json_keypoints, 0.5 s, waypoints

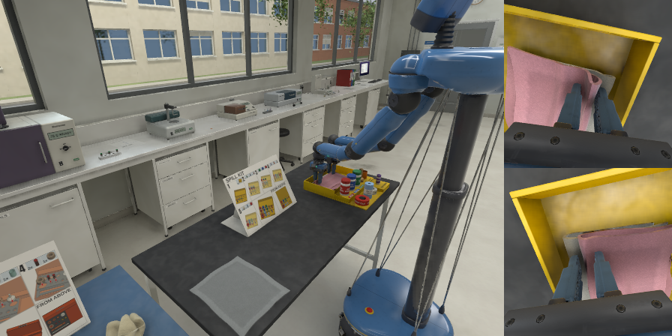R 561 -200 43, -1 0 -100, -100 0 1, 22. L 559 -21 43, -2 0 -100, 100 0 -2, 22. Base. Camera -242 1438 832, 63 -67 -39, -74 -67 -3
{"right": {"points": [562.5, -200.3, 163.2, 582.0, -200.2, 43.0, 540.4, -200.2, 43.5]}, "left": {"points": [562.0, -20.2, 162.8, 580.3, -20.5, 42.4, 538.3, -20.6, 43.3]}, "base": [0.0, 0.0, 0.000]}

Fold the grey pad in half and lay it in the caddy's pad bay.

{"right": {"points": [562.9, -200.8, 163.1, 590.5, -200.6, 44.4, 548.9, -200.6, 42.1]}, "left": {"points": [562.5, -20.5, 162.7, 588.8, -20.9, 43.8, 546.8, -21.0, 41.9]}, "base": [0.1, -0.1, 0.000]}
